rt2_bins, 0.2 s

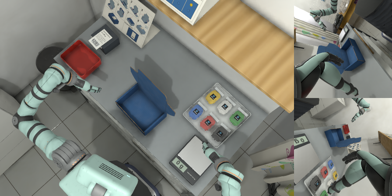R 490 -192 252, 45 1 -90, 1 100 2, 77, tips 12 -5 105, 18 84 106, 4 84 105. L 340 431 212, 35 9 -93, -31 95 -2, 76, tips 12 5 105, 18 -84 106, 3 -84 105. Base. Camera 195 -137 1511, 21 24 -95, 69 -73 -3

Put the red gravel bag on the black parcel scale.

0 128 128 124 128 128 128 13 128 128 128 128 128 128 128 128 128 128 128 124 128 128 128 16 128 128 128 128 128 128 128 128 128 128 128 128
